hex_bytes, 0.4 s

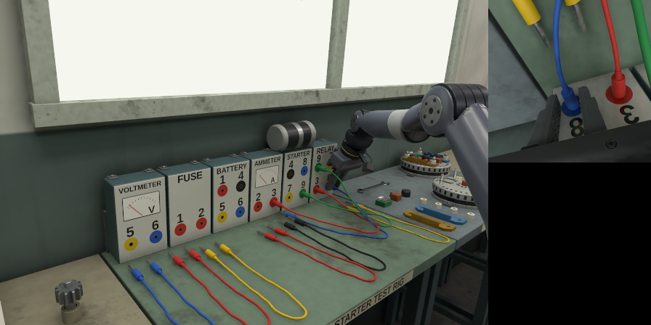R 285 373 1065, -24 91 32, -79 0 -61, 24. Base. Camera 423, 1 28 96, 100 -3 0

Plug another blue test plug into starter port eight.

7F68067C6800800800C7B800800800
